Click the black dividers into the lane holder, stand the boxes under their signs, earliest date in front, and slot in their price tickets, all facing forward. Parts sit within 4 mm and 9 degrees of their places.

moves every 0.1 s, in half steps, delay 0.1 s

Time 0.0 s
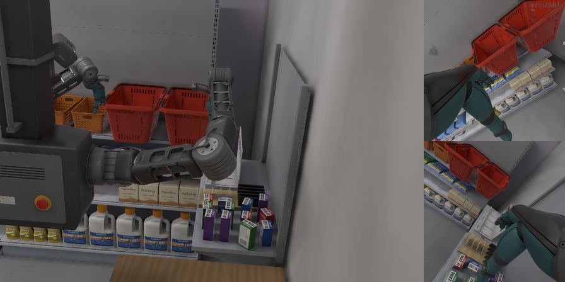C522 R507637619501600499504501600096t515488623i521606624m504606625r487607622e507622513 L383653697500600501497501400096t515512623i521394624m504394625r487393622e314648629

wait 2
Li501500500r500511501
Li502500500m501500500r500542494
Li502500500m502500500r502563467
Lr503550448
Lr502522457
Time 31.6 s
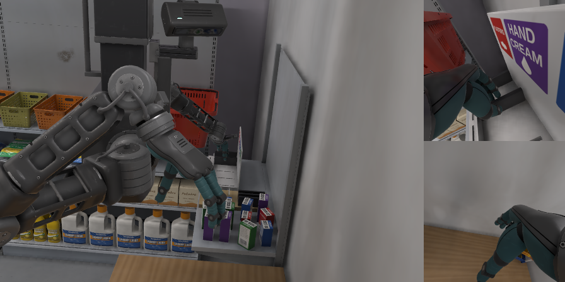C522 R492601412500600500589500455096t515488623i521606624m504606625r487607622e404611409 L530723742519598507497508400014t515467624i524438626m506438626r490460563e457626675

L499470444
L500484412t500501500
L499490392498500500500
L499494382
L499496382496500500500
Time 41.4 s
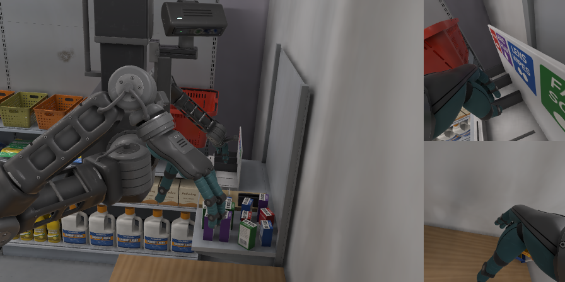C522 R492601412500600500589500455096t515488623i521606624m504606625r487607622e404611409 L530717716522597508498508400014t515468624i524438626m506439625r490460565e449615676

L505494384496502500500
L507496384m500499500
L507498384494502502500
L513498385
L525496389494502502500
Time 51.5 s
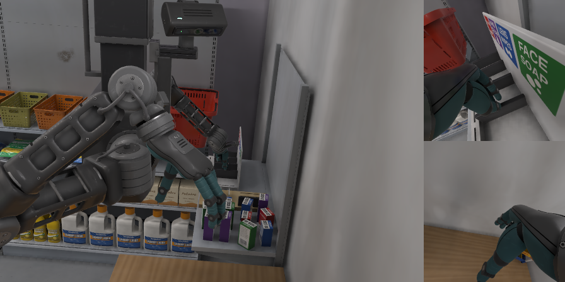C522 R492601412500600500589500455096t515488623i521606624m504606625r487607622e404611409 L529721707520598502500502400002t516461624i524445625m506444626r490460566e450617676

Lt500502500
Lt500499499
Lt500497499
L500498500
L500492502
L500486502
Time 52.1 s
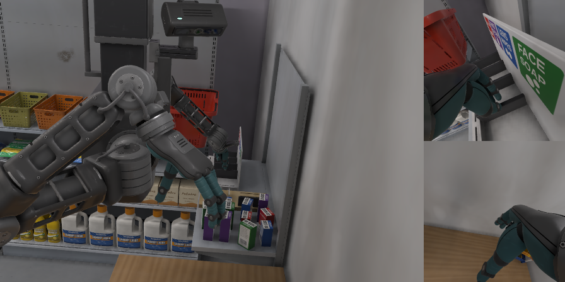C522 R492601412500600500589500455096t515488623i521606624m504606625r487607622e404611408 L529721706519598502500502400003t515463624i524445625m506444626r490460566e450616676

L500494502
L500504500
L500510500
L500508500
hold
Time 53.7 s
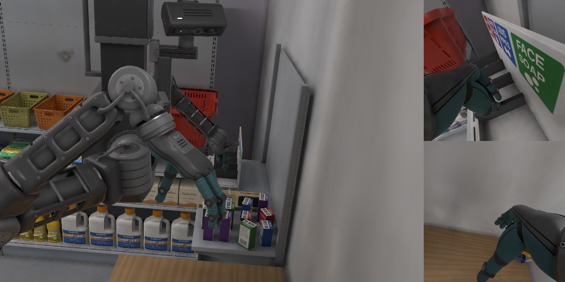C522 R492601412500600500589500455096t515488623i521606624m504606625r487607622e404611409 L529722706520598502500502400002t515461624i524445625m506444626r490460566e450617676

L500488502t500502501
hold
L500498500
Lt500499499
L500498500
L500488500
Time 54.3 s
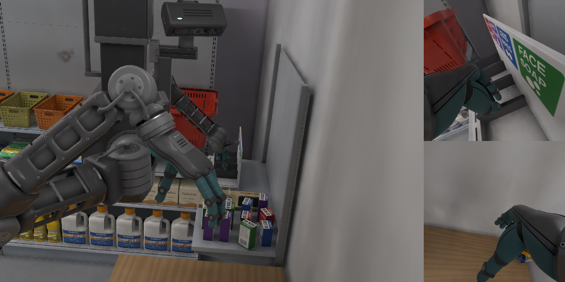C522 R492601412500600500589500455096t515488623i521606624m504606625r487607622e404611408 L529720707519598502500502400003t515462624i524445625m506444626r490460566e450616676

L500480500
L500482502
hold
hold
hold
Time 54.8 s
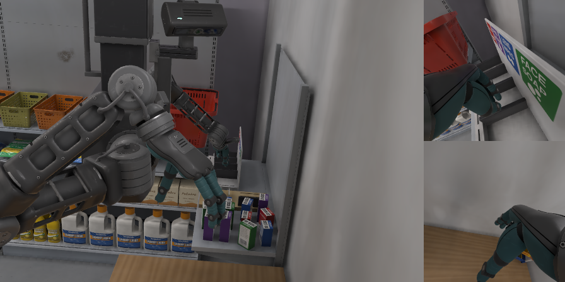C522 R492601412500600500589500455096t515488623i521606624m504606625r487607622e404611408 L529717707519598502500502400003t515462624i524445625m506444626r490460566e448614676

L500504492514500503500
L501504486528500505500
L503508486524500503500
L502508496
L500508502
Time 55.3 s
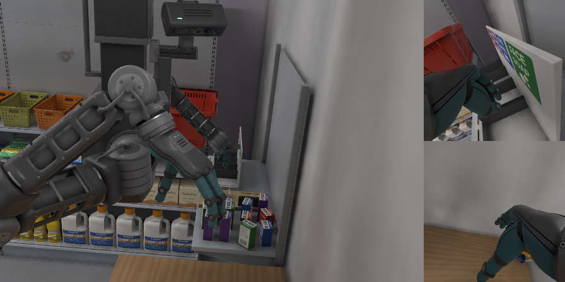C522 R492601412500600500589500455096t515488623i521606624m504606625r487607622e404611409 L529718705517597516500516401003t515462624i524444625m506444626r490460566e451618676

L500508502
L500508500
hold
hold
hold
L500508498
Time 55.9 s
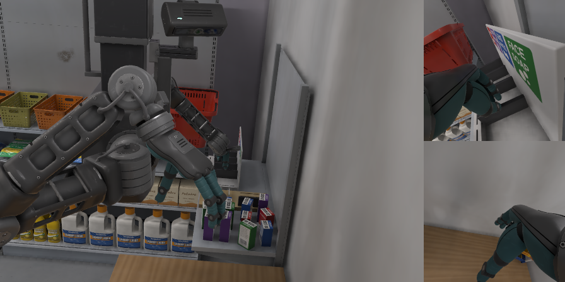C522 R492601412500600500589500455096t515488623i521606624m504606625r487607622e404611409 L529720706517597516500516401003t515462624i524444625m506444626r490460566e451619676

L500518498
L500524496
L500522498
L498510498
L498500498
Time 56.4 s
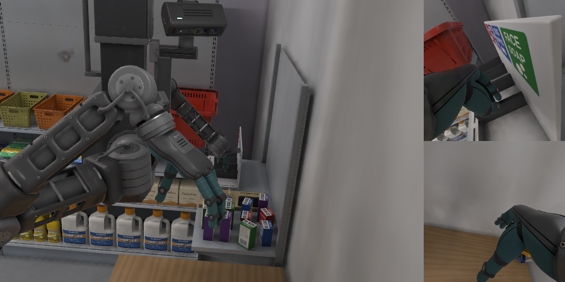C522 R492601412500600500589500455096t515488623i521606624m504606625r487607622e404611409 L529723706518597516500516401004t515463624i524444625m506444626r490460566e453621676

L498486500t500499500m500501499
L498478502
L500482502
hold
hold
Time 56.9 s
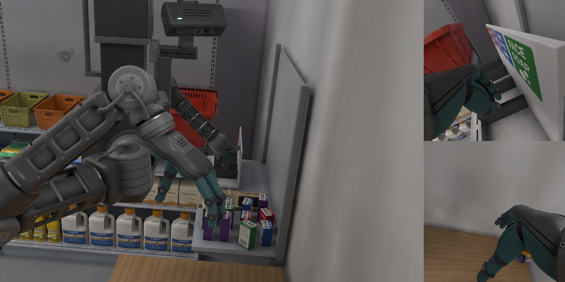C522 R492601412500600500589500455096t515488623i521606624m504606625r487607622e404611408 L529719706517597516500516401003t515462624i524444625m506444625r490460566e451619676

hold
L500488500
L500478500
L500480502
hold
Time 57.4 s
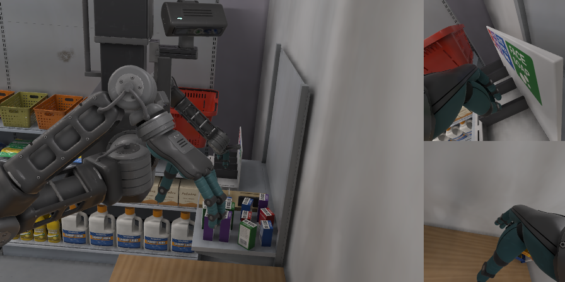C522 R492601412500600500589500455096t515488623i521606624m504606625r487607622e404611408 L529717705517597516500516401003t515462624i524444625m507444625r490460566e451617676

hold
hold
L502498498506498504500
L504498496510498506500
L504502496
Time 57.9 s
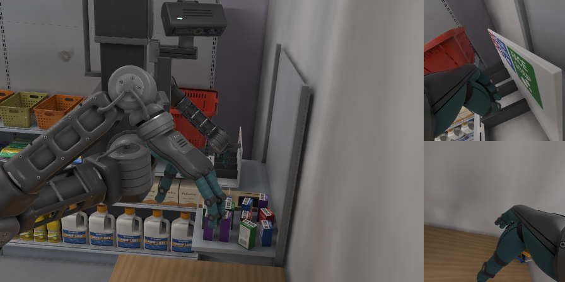C522 R492601412500600500589500455096t515488623i521606624m504606625r487607622e404611408 L529716706516597518501518402003t515462624i524444625m507444625r490460566e451617676

L500506500
L498510502
L500510500500500502500
hold
hold
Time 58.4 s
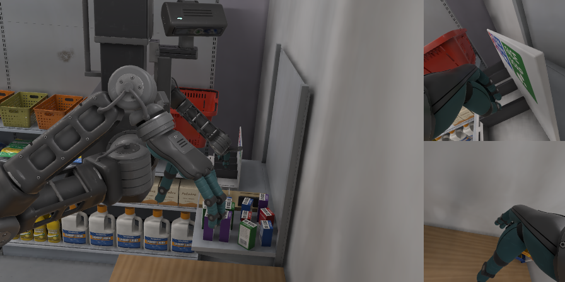C522 R492601412500600500589500455096t515488623i521606624m504606625r487607622e404611409 L529718705514597520500520402003t515462624i524444625m507444625r490460566e452620676

hold
hold
L500510498
L500518498
L500524496
L500520496
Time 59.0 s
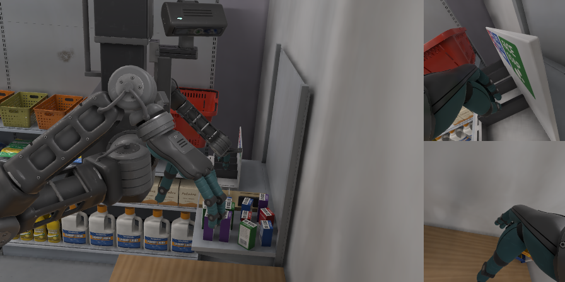C522 R492601412500600500589500455096t515488623i521606624m504606625r487607622e404611409 L529720705514597520501520402003t515462624i524444625m507444625r490460566e453621676

L500506498
L500488502
L500476504
L500472504
L500482502
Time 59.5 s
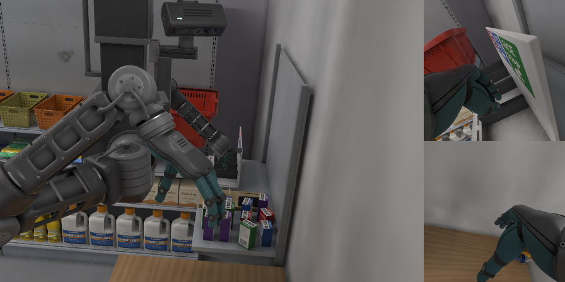C522 R492601412500600500589500455096t515488623i521606624m504606625r487607622e404611409 L529718705514597520500520402003t515462624i524444625m507444625r490460566e452620676

hold
L500500500
hold
L500498500
L500488500
L500480500
L500482502
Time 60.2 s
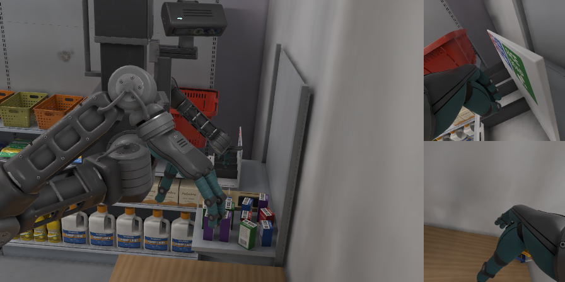C522 R492601412500600500589500455096t515488623i521606624m504606625r487607622e404611409 L529716705514597520500520402003t515462624i524444625m507444625r490460566e452619676

hold
hold
hold
L502492502500500502500
L502486502498500504500
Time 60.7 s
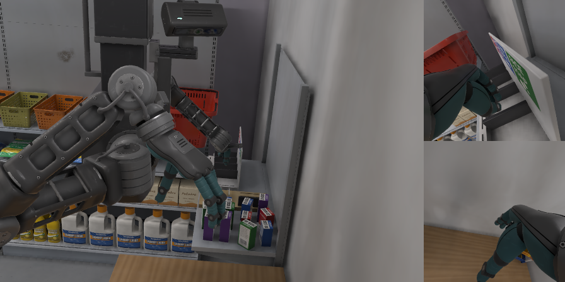C522 R492601412500600500589500455096t515488623i521606624m504606625r487607622e404611409 L529714706514597520500520402003t515462624i524444625m507444625r490460566e451617676

L502490502
L500502502
L500510500
L500510500
L500506500
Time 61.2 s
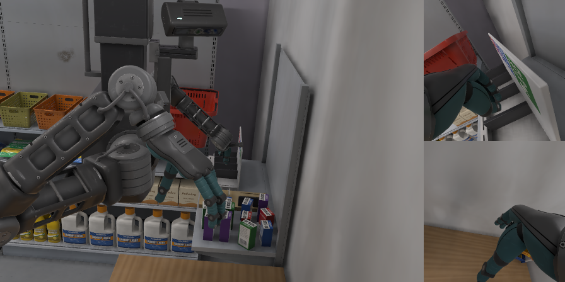C522 R492601412500600500589500455096t515488623i521606624m504606625r487607622e404611409 L530713706512597519500519402003t515462624i524444625m507444625r490460566e451617676

hold
hold
hold
L500508498
L500518498
L500524498
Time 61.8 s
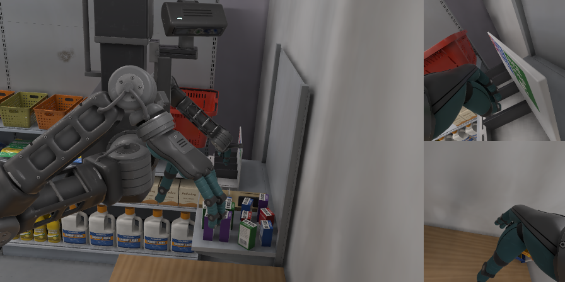C522 R492601412500600500589500455096t515488623i521606624m504606625r487607622e404611409 L530715706512597519500520402003t515462624i524444625m507444625r490460566e451618676

L500520498
L498504500
L500488502
L500476504
L500474504
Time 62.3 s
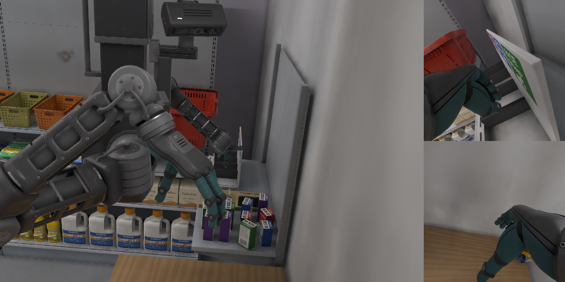C522 R492601412500600500589500455096t515488623i521606624m504606625r487607622e404611409 L530716706512597519500520402003t515462624i524444625m507444625r490460566e452619676

L500482502
hold
hold
hold
L500488500
L500478500
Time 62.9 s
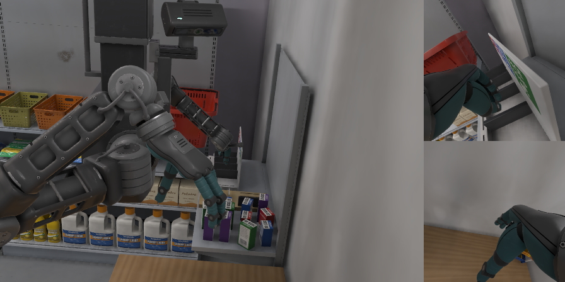C522 R492601412500600500589500455096t515488623i521606624m504606625r487607622e404611409 L530713706512597519500520402003t515462624i524444625m507444625r490460566e451617676

L500482500
L500494500
hold
hold
L500488500
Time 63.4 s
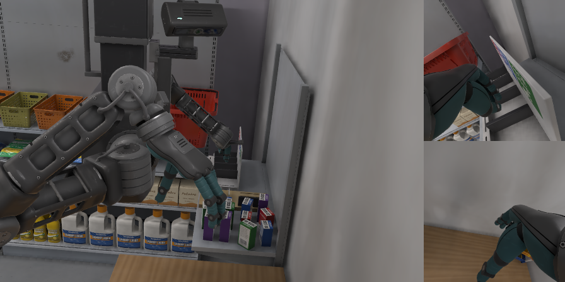C522 R492601412500600500589500455096t515488623i521606624m504606625r487607622e404611409 L530710706512597519500520402003t515462624i524444625m507444625r490460566e450616676

L498482498500502500500
hold
L500502500
L502510500
L500510500
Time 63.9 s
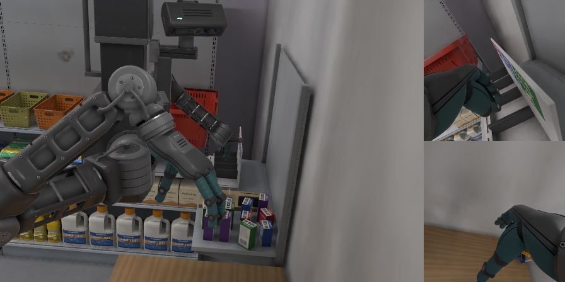C522 R492601412500600500589500455096t515488623i521606624m504606625r487607622e404611409 L529709706512597519499520402003t515462624i524444625m507444625r490460566e449615676

hold
hold
hold
L500510498
L500518498
L500524496
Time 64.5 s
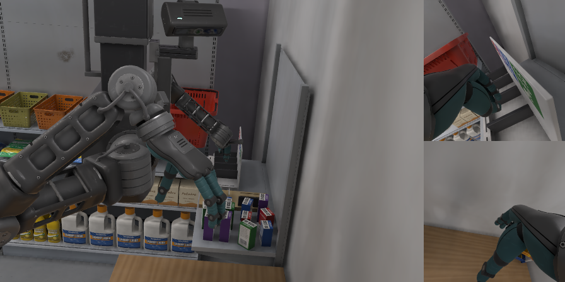C522 R492601412500600500589500455096t515488623i521606624m504606625r487607622e404611409 L529710706512597519499520402003t515462624i524444625m507444625r490460566e450615676

L500520498
L500506498
L500488502
L500474504
L500472504
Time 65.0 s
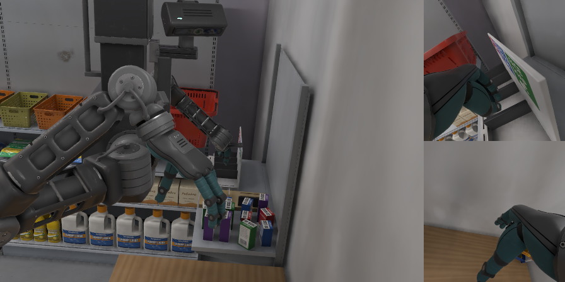C522 R492601412500600500589500455096t515488623i521606624m504606625r487607622e404611409 L529712706512597519499520402003t515462624i524444625m507444625r490460566e450616676

L500482502
hold
hold
hold
L500488500
L500478500
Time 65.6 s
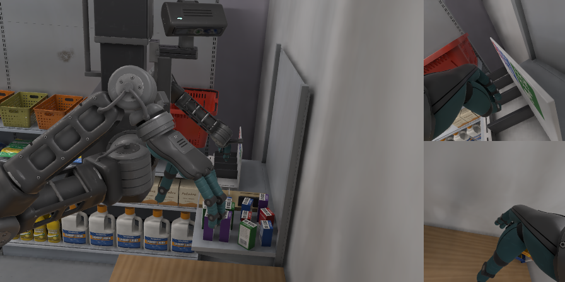C522 R492601412500600500589500455096t515488623i521606624m504606625r487607622e404611409 L529709706512597519499520402003t515462624i524444625m507444625r490460566e449614676

L500482500
hold
hold
hold
L501490488t500506500i500494500m500494500
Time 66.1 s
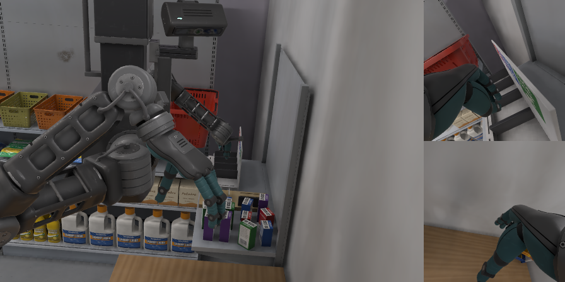C522 R492601412500600500589500455096t515488623i521606624m504606625r487607622e404611409 L529706706512597519499520402003t515462624i524444625m507444625r490460566e448613676

L503484472
L503490444498500500500
L504502418496502498500
L507510400494502496500
L509514397492502496500
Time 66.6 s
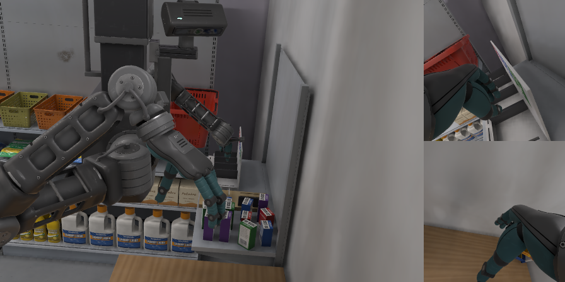C522 R492601412500600500589500455096t515488623i521606624m504606625r487607622e404611409 L530705693513598518499518402015t515468624i524438625m507438625r490460566e449614676

L515516397490502496500
L524518401488502497500
L538518404488502497500
L550518410488502495500
L558518413490502494500e555556485
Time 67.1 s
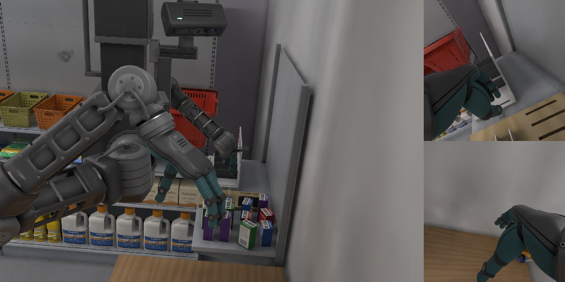C522 R492601412500600500589500455096t515488623i521606624m504606625r487607622e404611409 L537709667517598508497509400015t515468624i524438625m507438625r490460566e457625675

L560520415490502496500
L562522419490502496500
L557526425492502496500
L542528444
L526526465498502498500
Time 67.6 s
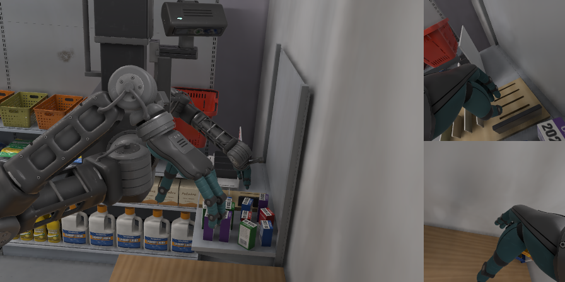C522 R492601412500600500589500455096t515488623i521606624m504606625r487607622e404611408 L551714648520598501496501400015t515468624i524438625m507438625r490460566e470637670

L511518485
L502508496
hold
hold
L500516500
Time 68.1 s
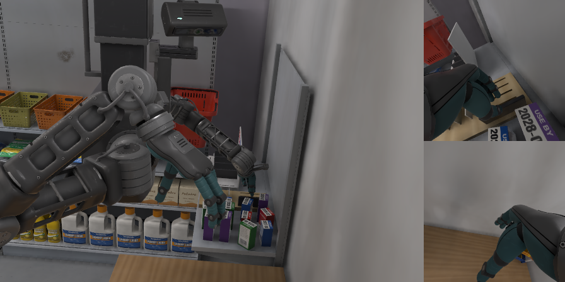C522 R492601412500600500589500455096t515488623i521606624m504606625r487607622e404611408 L555718643521598499495500400015t515468624i524438625m507438625r490460566e473642668

L500532500
L500538500
L500532502
L500518500
hold
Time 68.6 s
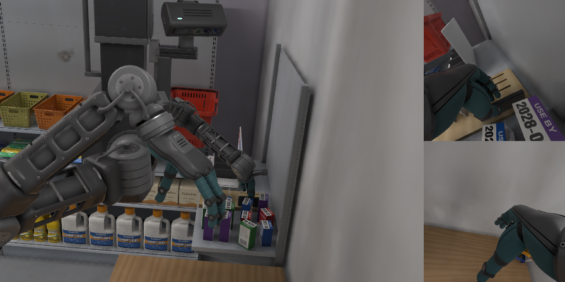C522 R492601412500600500589500455096t515488623i521606624m504606625r487607622e404611408 L555724643521598499495500400015t515468624i524438625m507438625r490460566e474644666

L500500500
hold
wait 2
Lt500495500i500505500m500504500
hold
Lt500495500i500505500m500504500
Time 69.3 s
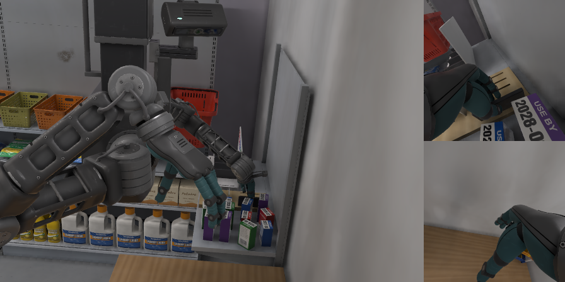C522 R492601412500600500589500455096t515488623i521606624m504606625r487607622e404611408 L555725643521598499495500400009t515465624i524442626m507441625r490460566e474645666

Lt500496499i499502499
Lt502483493i498509496m499507496r500500498
Lt504471486i497514494m499513493r500500497
L500490500t504470485i497515493r500500497
L500472500t504469484i497517492m499514492r500500497
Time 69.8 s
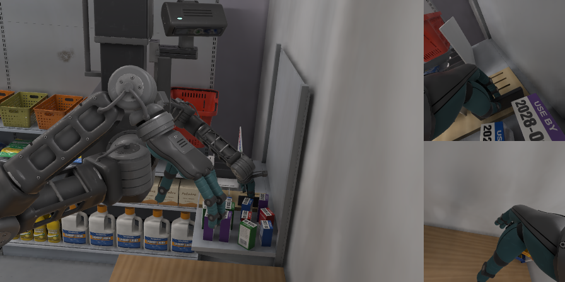C522 R492601412500600500589500455096t515488623i521606624m504606625r487607622e404611408 L555725643521598499495500400003t515461623i523443625m507443624r490460564e474645666

L498460504m498515492r500500497
L496456508i497517493r500500497
L487456523t504472486i497516493m500514493r500500497
L476450541t504473487i497515494m502512494r500499497
L463452562
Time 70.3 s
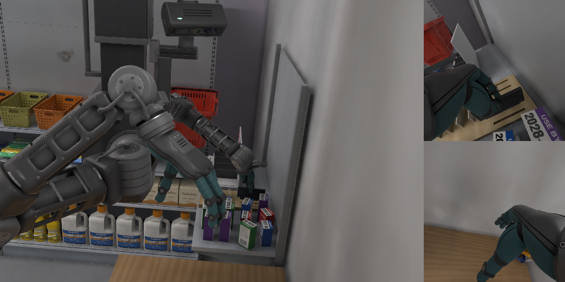C522 R492601412500600500589500455096t515488623i521606624m504606625r487607622e404611408 L553715646521598499495500400003t515461623i524443625m506443624r490459559e472640669

L453458570t503476489i497513494m499511494r500499498
L445470573502500500500t503478490i499513495m500510495r500499498
L437484575t503479491
L429502577502500502500t502479491i498512495r500499499
L426516581502500502500t502480491i497511495m498509495
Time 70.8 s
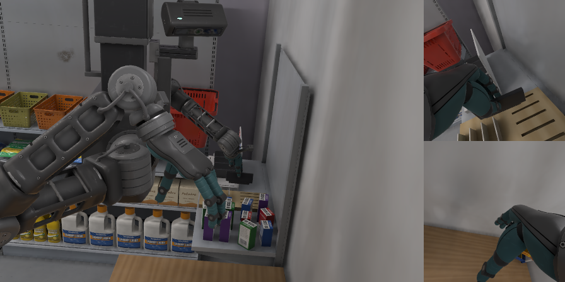C522 R492601412500600500589500455096t515488623i521606624m504606625r487607622e404611408 L537707666521598501495502400003t515462623i524443625m507443624r490458556e453619676

L432524579502500500500t502481492i498511496
L445528571502500500500
L465528560502500500500t503476489i498513494m500511494
L484526553t503475488i497514494m500512494
L498526544i497513494
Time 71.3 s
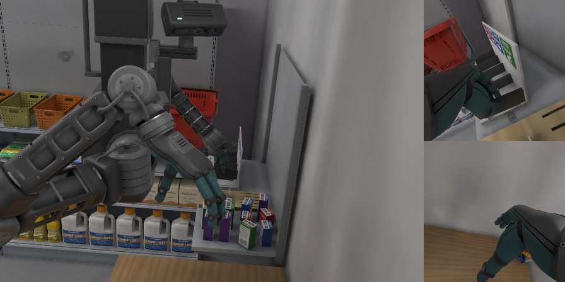C522 R492601412500600500589500455096t515488623i521606624m504606625r487607622e404611408 L525713682521598502495503400003t515462623i524444625m507443624r490457556e447610676

L505528532
L505524516
L502512506
hold
hold
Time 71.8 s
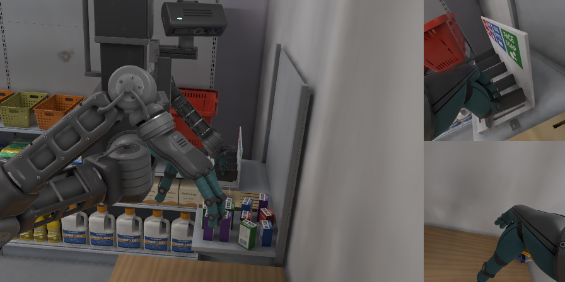C522 R492601412500600500589500455096t515488623i521606624m504606625r487607622e404611408 L526718688521598502495503400003t515461623i524444625m507443624r490457556e448613676

hold
L510502496504494498500
L516504493508488498500
L514512493
L504520498504496500500
L498524500
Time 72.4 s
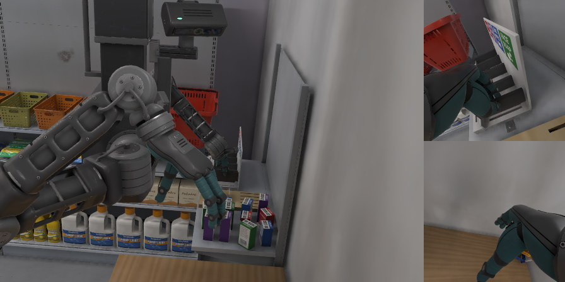C522 R492601412500600500589500455096t515488623i521606624m504606625r487607622e404611408 L528719687522597507500507400003t515461623i524444625m507443624r490457556e450617676

L500522498
L500518500
L500514502
L500508502
hold
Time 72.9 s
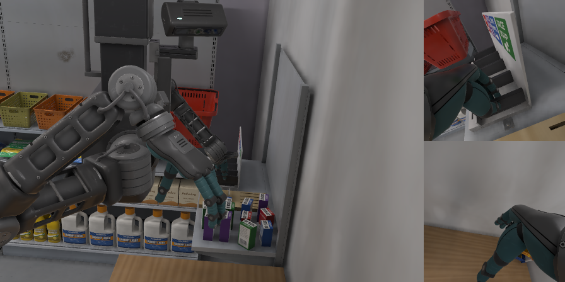C522 R492601412500600500589500455096t515488623i521606624m504606625r487607622e404611408 L528725687522597508501508400003t515461623i524444625m507443624r490457556e452621676

hold
hold
L500508498
L500514498
L500520498
L498522496t504474488i497514494m498513494
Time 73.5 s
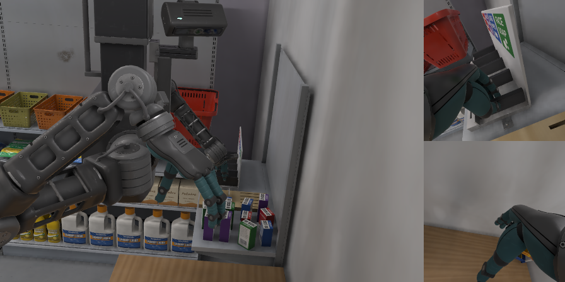C522 R492601412500600500589500455096t515488623i521606624m504606625r487607622e404611408 L528726687522597508501508400003t515461623i524444625m507443624r490457556e452621676

L498518494t504473488i497515494
L498510496t505469484i497515493m499514493
L498502498t505468483i497516493
L498494498
L500494500t505468484
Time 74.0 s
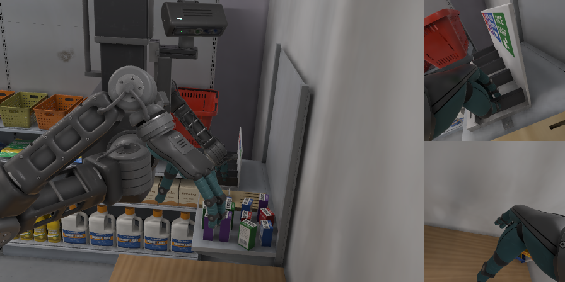C522 R492601412500600500589500455096t515488623i521606624m504606625r487607622e404611409 L528726687522597508501508400003t515461623i524444625m506443624r490457556e452622676

L502494500t504470485
Lt504472486i495514494m499513493
Lt503475488i495513494
Lt502481492i497510496m499509495
Lt501494498i500504499m499503499
Lt500501500i502499500m500499500
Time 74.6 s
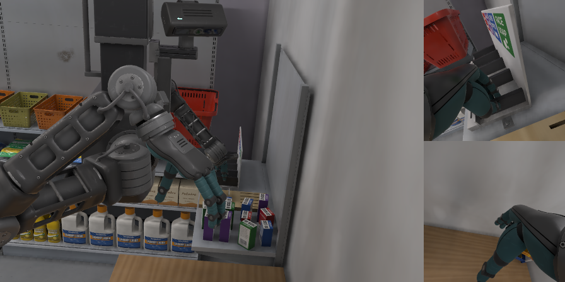C522 R492601412500600500589500455096t515488623i521606624m504606625r487607622e404611408 L528726687522597508501508400004t515462623i524443625m507442624r490457556e452621676

L500496500t500503500i502497500m500497500
Lt500504500i501495500m500495500
hold
Lt501503500m500499500r500501502
Lt500503500i499499500m499500500r500501505
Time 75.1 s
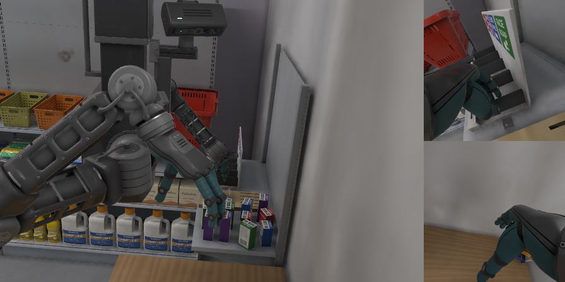C522 R492601412500600500589500455096t515488623i521606624m504606625r487607622e404611408 L528725687522597508501508400014t515466623i526438625m507437625r490457556e452621676

L500496500t500503501r500503506
L500476500i498499500m500499500r500502506
L498452498r500501505
L491432486
L481426471
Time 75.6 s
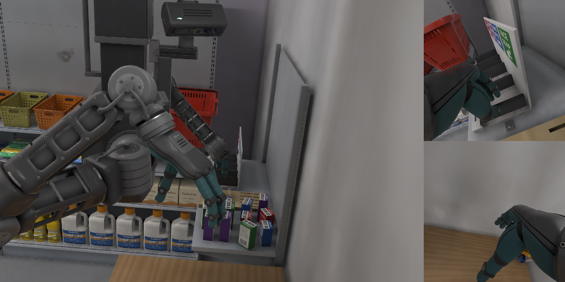C522 R492601412500600500589500455096t515488623i521606624m504606625r487607622e404611408 L527717686522597508501508400018t515470624i524437625m506437625r490460565e449615676

L474424459r500500501e466454498
L470432455
L476458463
L485490475
L493504488
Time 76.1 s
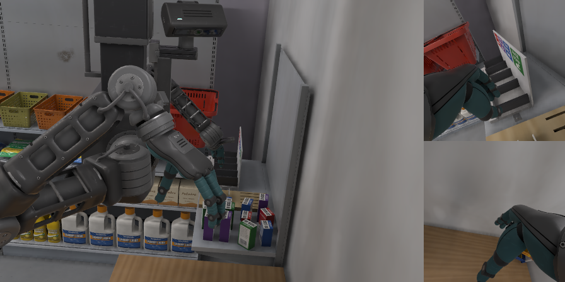C522 R492601412500600500589500455096t515488623i521606624m504606625r487607622e404611408 L521703677522597508501508400018t515470624i524437625m506437625r490460566e443606676

hold
L500500500
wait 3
Lt500501501i500498501m500501500
Lt500510502i499488503m499507496
Lt500525502i497473502m499518477
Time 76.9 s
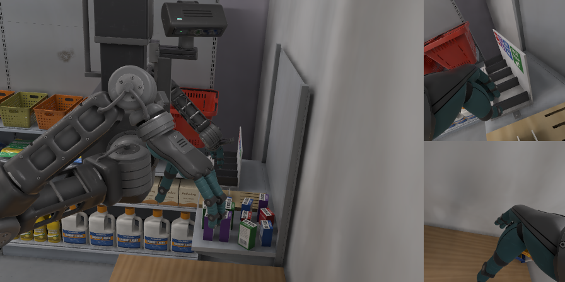C522 R492601412500600500589500455096t515488623i521606624m504606625r487607622e404611408 L521704676522597508501508400020t514471625i524435626m506437625r490460566e443607676

Lt500535499i494466498m499519461
Lt501531497i495471496m501510459
Lt501519496i495484496m501502478
Lm501501492
Lt500503499m500499496
